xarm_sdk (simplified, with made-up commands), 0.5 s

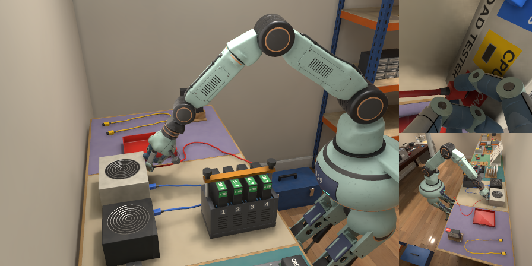R 657 -119 60, 52 -10 -85, 84 -9 53, 27, tips 0 29 102, 11 -12 137, -19 -9 142. Base. Camera 688 898 757, -18 -85 -49, -98 22 -2
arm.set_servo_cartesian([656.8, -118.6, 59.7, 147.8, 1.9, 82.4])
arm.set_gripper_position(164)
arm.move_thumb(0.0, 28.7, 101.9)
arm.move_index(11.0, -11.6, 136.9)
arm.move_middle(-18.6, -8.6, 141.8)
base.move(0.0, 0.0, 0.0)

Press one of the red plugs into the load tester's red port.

arm.set_servo_cartesian([664.9, -115.1, 58.6, 147.5, 2.0, 82.5])
arm.set_gripper_position(80)
arm.move_thumb(0.0, 28.6, 101.9)
arm.move_index(-10.4, -6.1, 126.5)
arm.move_middle(9.0, -5.3, 129.3)
base.move(0.1, 0.0, 0.0)
